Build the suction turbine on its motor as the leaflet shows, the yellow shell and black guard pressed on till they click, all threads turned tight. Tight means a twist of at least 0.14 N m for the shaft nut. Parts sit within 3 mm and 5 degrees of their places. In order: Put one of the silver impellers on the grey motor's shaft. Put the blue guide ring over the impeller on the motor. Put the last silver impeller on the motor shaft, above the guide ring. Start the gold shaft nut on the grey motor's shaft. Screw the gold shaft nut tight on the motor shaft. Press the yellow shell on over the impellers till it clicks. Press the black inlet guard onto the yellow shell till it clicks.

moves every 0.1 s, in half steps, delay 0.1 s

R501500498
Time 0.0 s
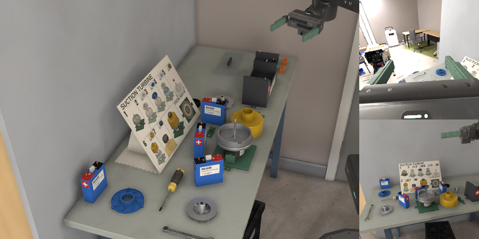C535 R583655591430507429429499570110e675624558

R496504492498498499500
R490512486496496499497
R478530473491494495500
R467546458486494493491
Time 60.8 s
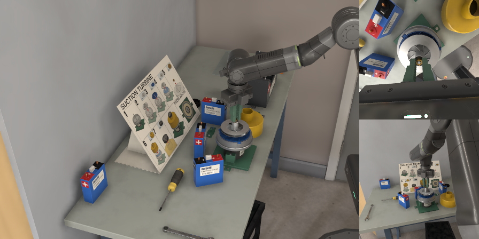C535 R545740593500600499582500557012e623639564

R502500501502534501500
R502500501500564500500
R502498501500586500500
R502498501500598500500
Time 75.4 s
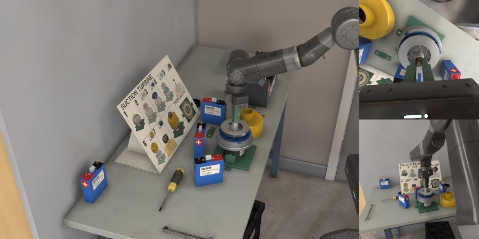C535 R545741593500600500515500401012e623639564

R503498499500602500500
R503498499500602500500
R503498499500602500500
R503498499500602500500
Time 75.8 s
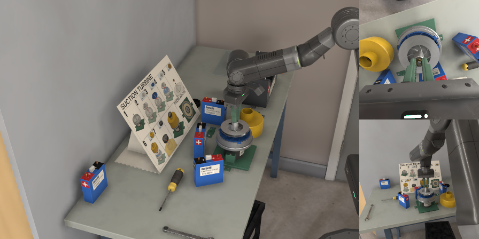C535 R545741593500600500442500418012e623639564

R503498499500602500500
R503498499500602500500
R503498499500602500500
R503498499500602500500
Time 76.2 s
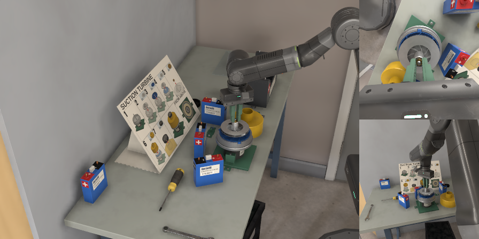C535 R545741593500600500404500471012e622639564

R503498499500602500500
R504498500500602500500
R504498500500602500500
R504498500500600500500
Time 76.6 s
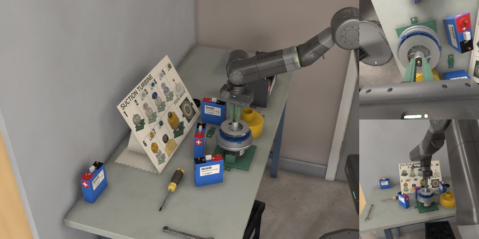C535 R545741593500600500411500546012e622639564

R504498500500592500500
R503498499500580500500
R503498499500550500500
hold
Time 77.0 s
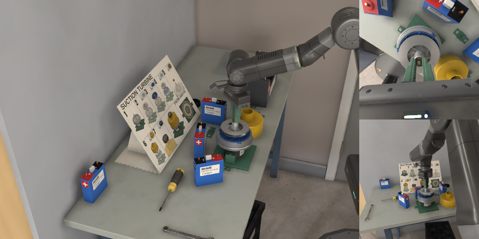C535 R545741593500600500467500594013e623639564

R503498499500506500500
hold
hold
R503498499500502500517
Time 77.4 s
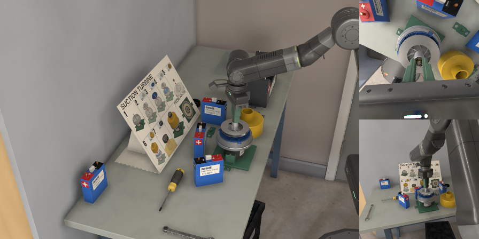C535 R545741593500600500474500597013e623639564

hold
hold
hold
hold
hold
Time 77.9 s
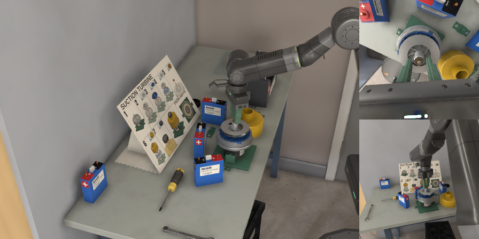C535 R546741593500600500475500597030e623639564

R502496501
R504486501
R506474507500500500505
R517464530500500504500
R527464553499502508522
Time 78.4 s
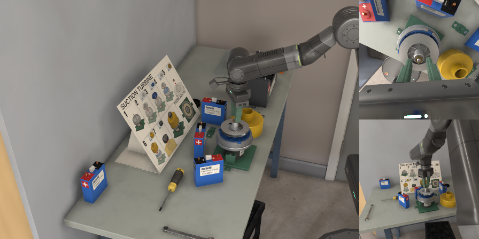C535 R546739594500600500475500597030e624639564

R532480563497506518500
R528502562496510526519
R524514560497512531500
R521518557496514533513
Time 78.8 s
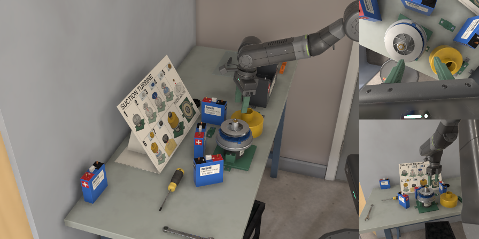C535 R551734605490600499478499598062e632635568

R520520555497514535500
R521522553497512535500
R522526551496512535500
R520530550496512535500
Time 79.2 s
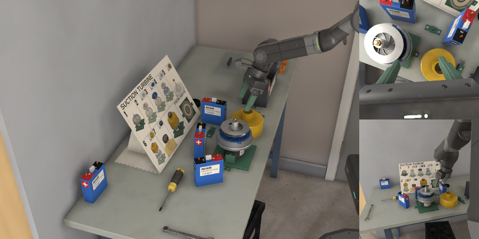C535 R555738617466594498488498599083e639633573

R520532548496512533500
R520534548498512529503
R520538544499508521500
R518542537500504513500
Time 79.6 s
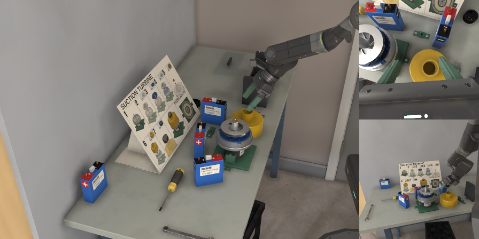C535 R560746629441581500499500600083e641634580

R512536524500502506500
R507526511
R504512501
hold
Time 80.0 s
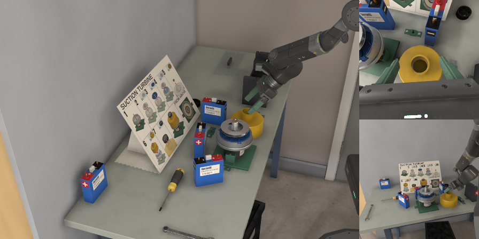C535 R562753636436577501501500600086e639637588

hold
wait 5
R501498496
hold
hold
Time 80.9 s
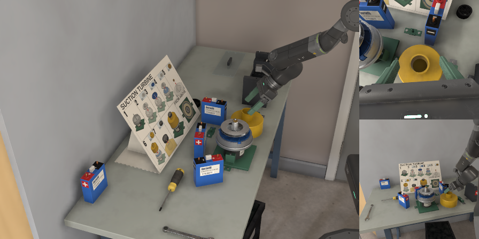C535 R563754636437577501501500600086e638637588

hold
R498510499500500500493
R496520499500500500486
R496530499
R497532497
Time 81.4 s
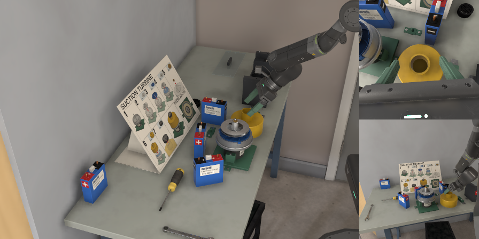C535 R562757635437577501501500600086e637638589

R496528499
R499522497
R501512498
R501508498500500500467
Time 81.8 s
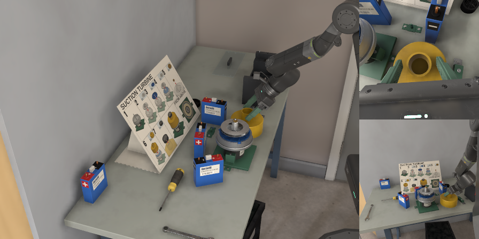C535 R561763635437577501501500600072e633641592

hold
R501502498
hold
hold
R501488498
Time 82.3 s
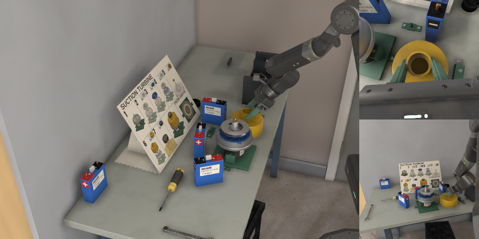C535 R561764635437577501501500600048e633641593

R501470498
R500440496
R499414491499498502500
R497398486500494500500
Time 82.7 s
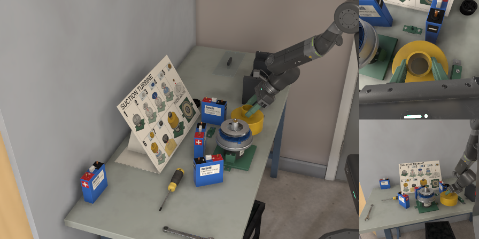C535 R561758635437578501501500600048e636639590

R495394479500490500500
R492394471502486501500
R488396463502486501500
R482402452500486500500
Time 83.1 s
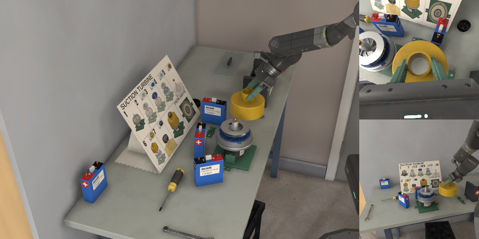C535 R559736631437577496494500600048e646632579

R478410440499486502500
R474422428499486502500
R468436415500486500500
R463460405500486500500
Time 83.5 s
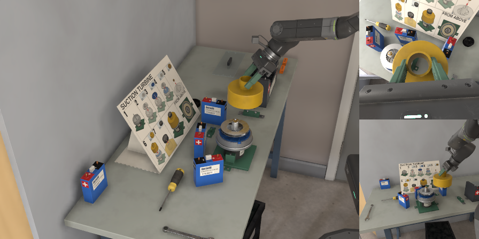C535 R555717619437577490484500599048e654628570

R462484402499486502500
R467506413499488502500
R471526429500492500500
R483548455
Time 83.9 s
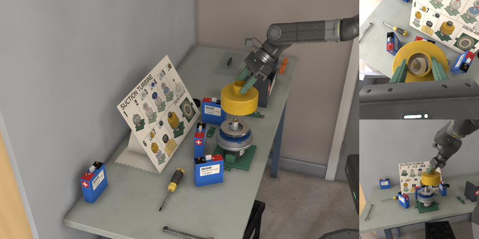C535 R546713599439577484474500597048e655627564

R493560478
R498562493
R501556498
R503546499
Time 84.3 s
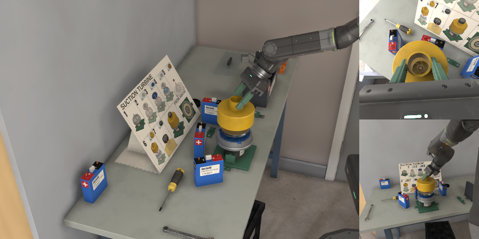C535 R544725593439577483473500596048e649629565

R503532499
R503522499
R503514499
R503508499
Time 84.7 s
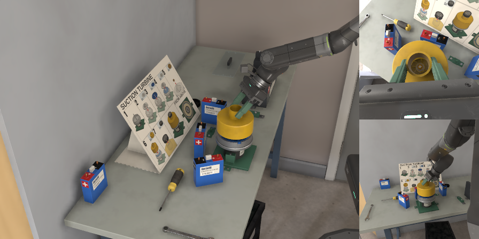C535 R544733593439578483473500596048e644630566

R502506501
R502504501
hold
hold
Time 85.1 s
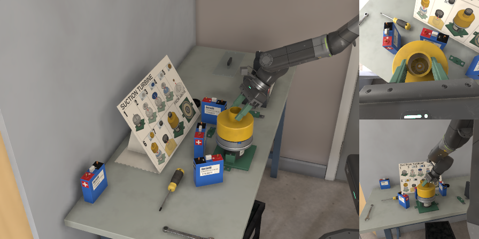C535 R544735593439578483473500596048e643630567

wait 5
R504498501
R504502500
R503506499
R501508498
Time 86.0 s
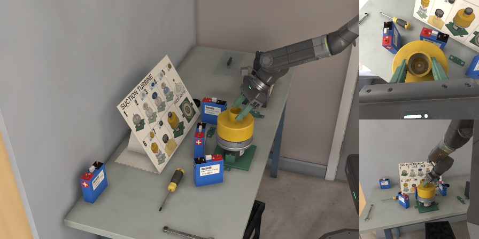C535 R544735593439578483473500596048e643630567

R503508499
R503508499
R503510499
R503510499
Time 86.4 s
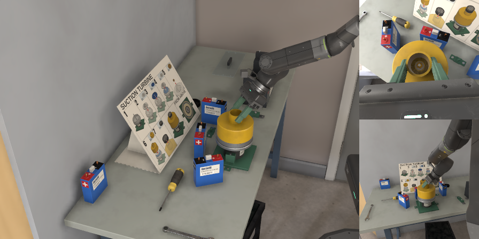C535 R544738593439578483473500596048e642631567

R502508501
R502508501
R503510499
R503510499
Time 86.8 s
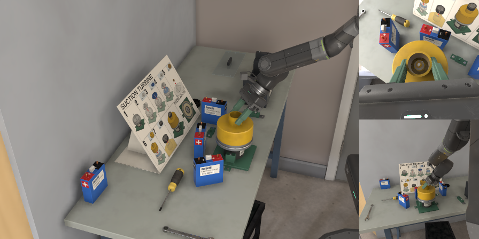C535 R544740593439577483473500596048e640632568

R503510499
R503508499
R502506501
R503498499
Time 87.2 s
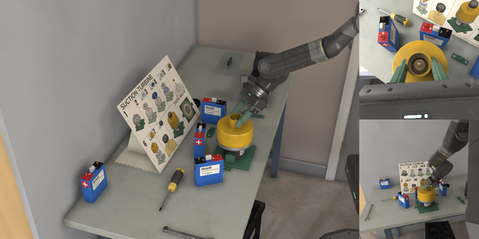C535 R544742593439577483473500596048e639632569

hold
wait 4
R502504501
R502510501
R502514501
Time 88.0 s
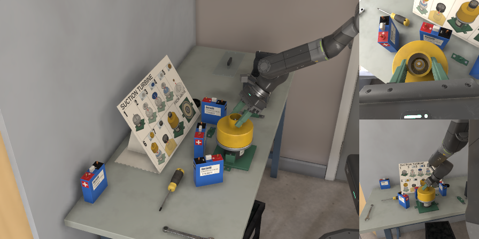C535 R544742593439578483473500596048e639632569

R503518499
R501520498
R501522498
hold
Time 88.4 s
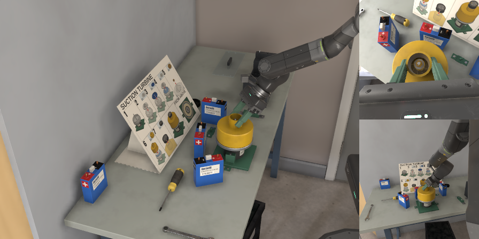C535 R544742593438577483473500596048e639632569

R500520500
R500514500
R501506498
R501502498
R503498499
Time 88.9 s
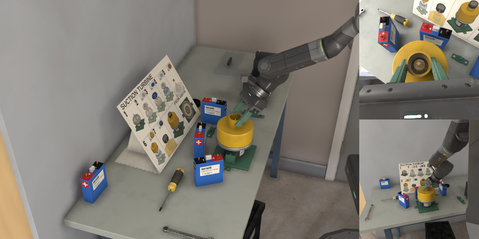C535 R544742593439577483473500596048e639632569

hold
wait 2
R502500501
R502506501
R502512501
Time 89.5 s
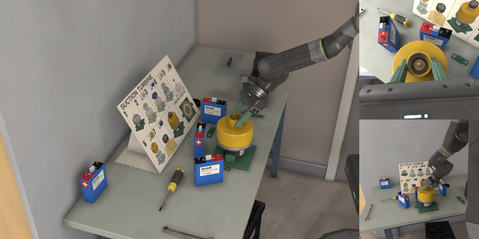C535 R544742593439577483473500596048e639632569

R503518499500500500500
R503522499
R501524498
R501526498
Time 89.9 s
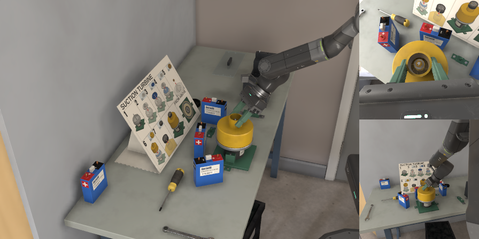C535 R544742593438577483473500596048e639632569

hold
R503522499
R503516499
R503508499
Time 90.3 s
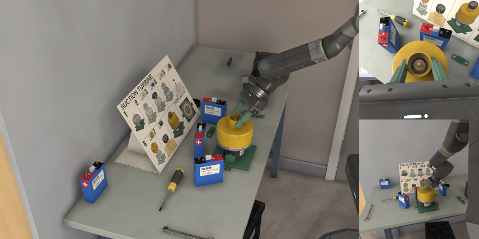C535 R544742593438576483473500596048e638632569

R503502499
R503496499
hold
hold
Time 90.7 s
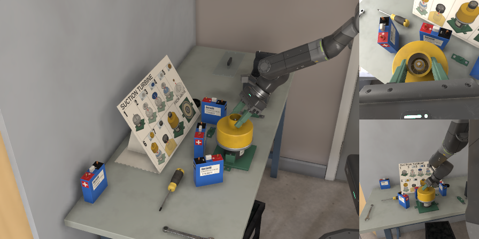C535 R544742593438577483473500596048e639632569

hold
R502498501501498498526
hold
hold
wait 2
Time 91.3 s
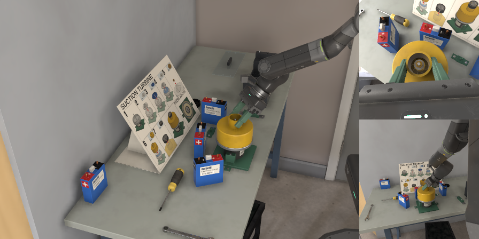C535 R544742593438577483473500596061e639632569

hold
R504498500
R506488500
R510472508
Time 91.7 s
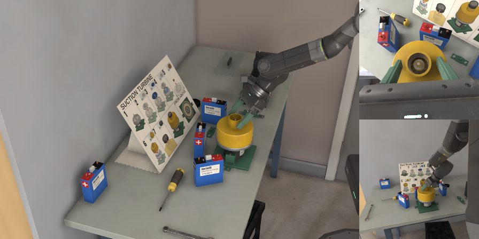C535 R544742593439577483473500596074e639632569

R512452526
R510440547500500500503
R500444573499502502500
R492458591499504502506
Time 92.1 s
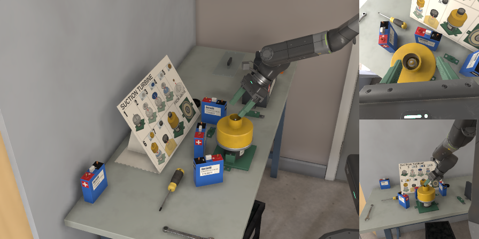C535 R546731601439577483473500596074e644630569

R483476603499506502500
R478488605499508502511
R474500603501510503500
R470508602500510504514
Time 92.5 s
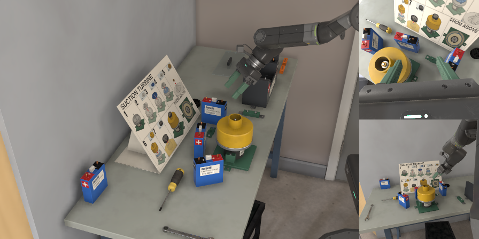C535 R541727623437576485478500597074e640633577

R469518599500508504500
R467524599501508503503
R466528596501510503500
R465534594500510504500
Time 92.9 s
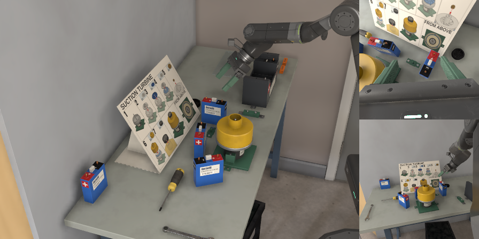C535 R534731645435575489484500599091e631641590

R464542589500510504500
R463546587500510504500
R461552581500510504500
R461558575500510504500
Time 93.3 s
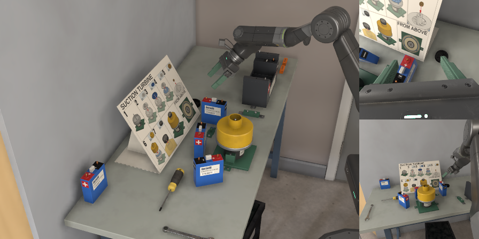C535 R527740663433573493490500599091e621653603

R460568568499508504500
R459574559499508502500
R459578547501508503500
R461578535
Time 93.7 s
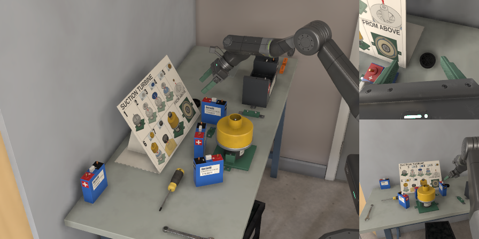C535 R517757680431572497497501600091e612670615

R469568520501502503500
R478556509
R487536501
R492522499
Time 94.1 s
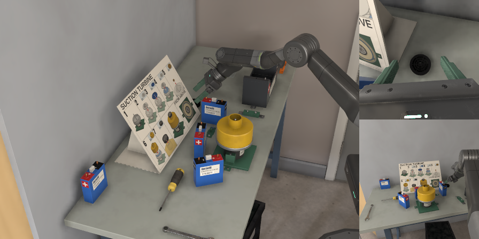C535 R510771684430571498498501600091e605684620

R496510499
R501502498
hold
hold
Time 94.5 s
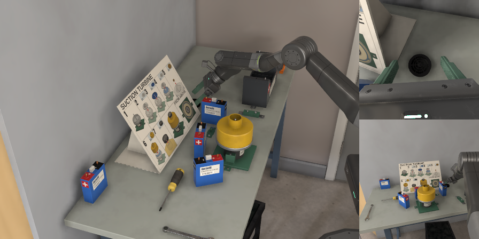C535 R509774684430571498498500600091e604687621

hold
hold
R501496498
hold
R501496496
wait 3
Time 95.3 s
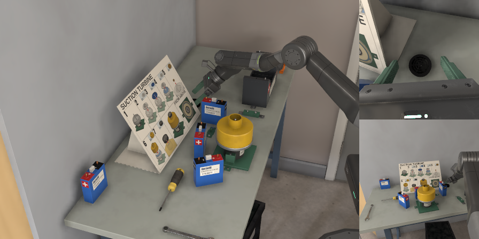C535 R509773684430571498498500600091e604687621

R501506498500500500491
R498516499500500500486
R496520499
R496520499
R498516499
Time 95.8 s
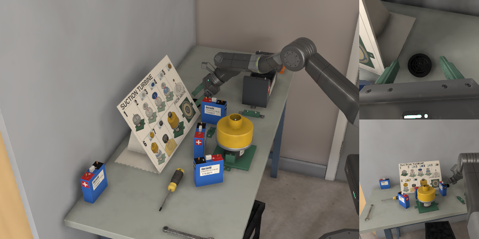C535 R509776684430571498498500600077e603689621

R498510499500500500467
R501504498
hold
hold
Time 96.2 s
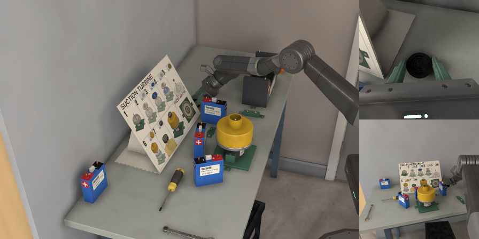C535 R508779684430571498498500600054e602691622

R507488498
R514470497
R522440491
R532418484
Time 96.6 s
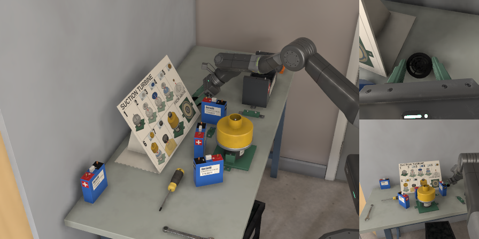C535 R509776684430571498498501600054e603689621

R540404474501498496500
R542402462500494494500
R540406449500492494500
R540414438501492492500
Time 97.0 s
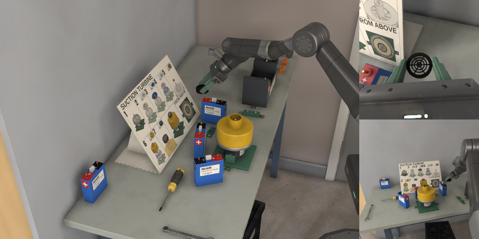C535 R518755678432573497496500600054e610672615

R540422427501492492500
R539428419501490492500
R538438410501490492500
R534446404501490492500
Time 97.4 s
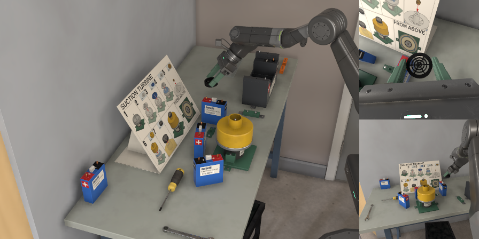C535 R526739662436577494489499599054e619655604

R533454399501492492500
R532462397501492492500
R530468392499490491500
R528474391499490491500
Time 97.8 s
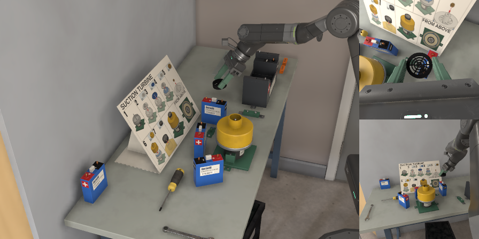C535 R532731643441580491484499599054e628642589

R526482390501490492500
R525488388501492492500
R523494387501492492500
R522500391501492492500
